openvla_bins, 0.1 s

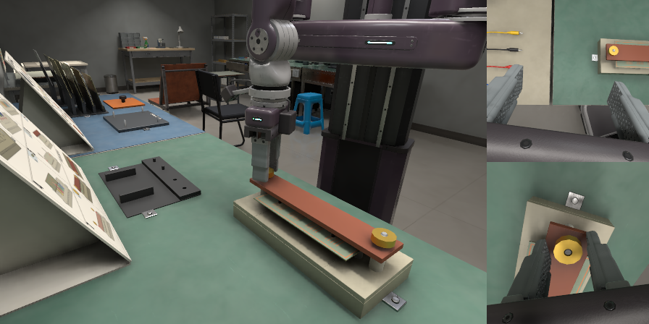R 42 14 556, -2 92 39, 44 -35 83, 41. L 392 -122 232, -52 85 6, -47 -35 81, 94. Base. Camera 324, 2 -92 -39

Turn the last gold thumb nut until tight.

128 128 128 129 94 113 111 128 128 128 128 128 128 255 128 128 128
